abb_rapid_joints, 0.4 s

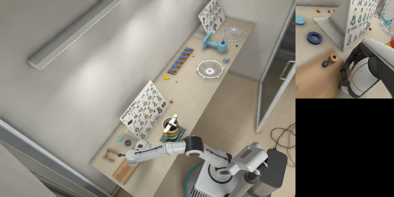R joints -29 28 90 -64 90 91, 623 153 12, 0 0 -100, 25 -97 0, 2, tips 24 48 154, 26 81 156, 9 62 97, -14 57 87, -30 57 78. Torso joints 408. Base. Camera 74 533 1527, 41 -44 -80, -85 -50 -16
MoveAbsJ [-28.5,27.7,90.5,-63.8,90.2,91.2], vmax, fine, tool0;
g_MoveTo 1.5;
Set_thumb [24.1,48.3,154.3];
Set_index [25.8,80.5,156.4];
Set_middle [9.1,61.8,97.1];
Set_ring [-13.8,56.8,87.1];
Set_little [-29.8,56.6,78.4];
Set_torso [407.6];
Set_base [0.0,0.0,0.0];

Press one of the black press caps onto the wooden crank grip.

MoveAbsJ [-28.3,24.9,90.0,-64.7,93.9,87.8], vmax, fine, tool0;
g_MoveTo 0.0;
Set_thumb [24.4,52.0,153.0];
Set_index [26.8,76.9,154.7];
Set_middle [9.1,62.7,94.7];
Set_ring [-14.7,59.0,84.2];
Set_little [-29.8,57.4,76.4];
Set_base [0.0,0.1,0.0];
